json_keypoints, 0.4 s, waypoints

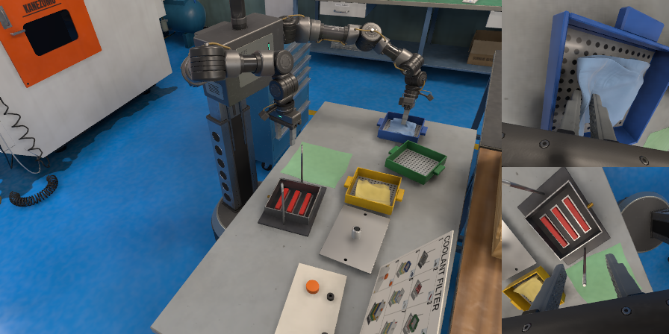R 469 -202 283, 0 0 -100, -100 0 0, 55. L 595 507 37, 12 -41 -91, 24 -87 42, 13. Base. Camera 1186 -976 1041, -59 49 -64, 69 71 -9
{"right": {"points": [469.4, -201.3, 402.9, 506.9, -201.4, 282.9, 431.9, -201.6, 282.9]}, "left": {"points": [581.3, 555.9, 145.8, 599.2, 492.8, 44.0, 591.1, 521.8, 30.0]}, "base": [0.0, 0.0, 0.000]}

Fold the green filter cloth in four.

{"right": {"points": [468.8, -202.0, 403.0, 506.3, -202.0, 283.0, 431.3, -202.3, 283.0]}, "left": {"points": [581.4, 555.2, 154.1, 600.1, 489.7, 53.3, 590.2, 524.9, 36.6]}, "base": [0.0, 0.0, -0.001]}
